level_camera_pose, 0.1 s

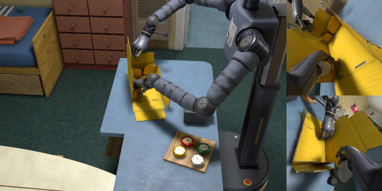R -44 1116 1700, -27 96 -2, -39 -12 -91, 30, tips 17 16 107, 16 77 107, 6 44 74, -10 40 66, -22 39 59. L -42 1214 1483, -34 94 0, 21 7 -97, 0, tips 20 -59 121, 19 -74 125, 3 -57 129, -11 -51 119, -23 -86 109. Base. Camera 1236, -1 63 77, 100 2 0
R489779675473596498461488409030t500500500i500500500m500500500r500500500l500500500 L490803621466594500521507403000t500500500i500500500m500500500r500500500l500500500 B500500500

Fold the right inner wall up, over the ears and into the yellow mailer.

R487782684473596498461488409030t500500499l500500499 L490806620468595499522506403000t502469477i501512497m502524488r500501500l495503501
